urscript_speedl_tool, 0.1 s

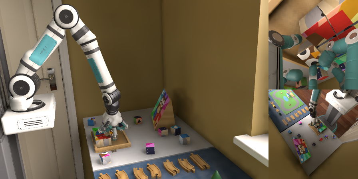R -151 578 1252, -9 92 39, -22 -40 89, 51, tips 0 -48 146, 26 -8 108, 14 22 147, -16 22 146, -25 -8 108. Base. Camera 631, -2 27 96, 100 6 0

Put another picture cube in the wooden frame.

speedl(in_tool([-0.001, 0.024, -0.001, 0.00, 0.00, 0.00]), a=5)
rq_move(173)
set_thumb([0.000, 0.000, 0.000])
set_index([0.000, 0.000, 0.000])
set_middle([0.000, 0.000, 0.000])
set_ring([0.000, 0.000, 0.000])
set_little([0.000, 0.000, 0.000])
set_base([0.000, 0.000, 0.00])
